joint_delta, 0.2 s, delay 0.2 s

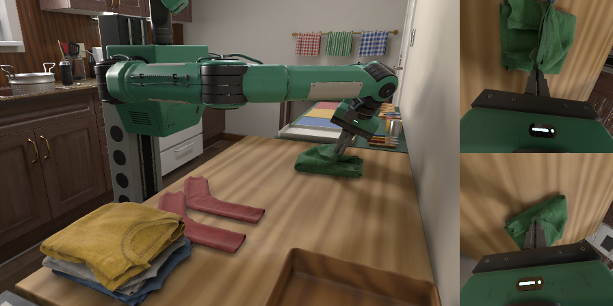R joints 93 15 -94 57 -63 96 -45, 682 -56 81, -35 21 -91, -93 0 36, 3. L joints 84 17 -75 60 102 -105 -41, 678 81 80, -35 -21 -91, -93 -1 36, 4. Torso joints 502. Base. Camera 778 -946 352, -42 85 -32, 90 44 -1

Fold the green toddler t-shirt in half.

R485466497418497516455499 L497469494423489494453498 B500500500
